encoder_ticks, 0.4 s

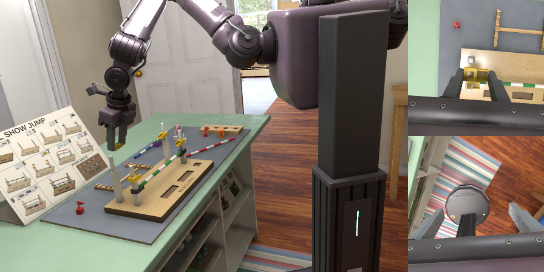R joints 122 36 -106 113 -84 25 165, 420 -137 1099, 0 0 -100, 0 -100 0, 110. L joints 148 33 75 119 53 12 -22, 54 626 1046, 17 25 -95, 83 -55 0, 40. Torso joints 765. Base. Camera -910 471 1379, 93 -10 -34, -15 -98 -11
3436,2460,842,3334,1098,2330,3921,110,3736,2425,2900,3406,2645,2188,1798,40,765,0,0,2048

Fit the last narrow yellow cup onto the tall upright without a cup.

3436,2459,842,3334,1097,2331,3921,110,3736,2431,2908,3394,2641,2187,1806,30,765,0,0,2048
